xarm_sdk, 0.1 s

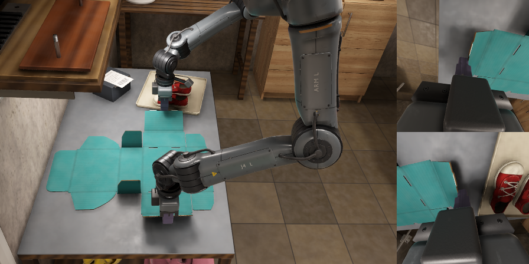R 246 -246 62, 0 0 -100, -2 -100 0, 0. L 258 255 63, 0 0 -100, -2 -100 0, 0. Base. Camera 314 908 964, -13 -74 -66, -99 11 8
right.set_servo_cartesian([246.3, -246.0, 62.5, 179.7, 0.2, -1.1])
right.set_gripper_position(0)
left.set_servo_cartesian([258.1, 255.1, 62.9, -179.9, -0.1, -0.9])
left.set_gripper_position(0)
base.move(0.0, 0.0, 0.0)

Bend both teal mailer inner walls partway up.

right.set_servo_cartesian([246.7, -210.8, 74.4, 183.7, 0.0, -1.1])
left.set_servo_cartesian([256.7, 221.0, 73.9, -183.9, 0.1, -1.4])
left.set_gripper_position(45)
base.move(0.1, 0.0, 0.0)
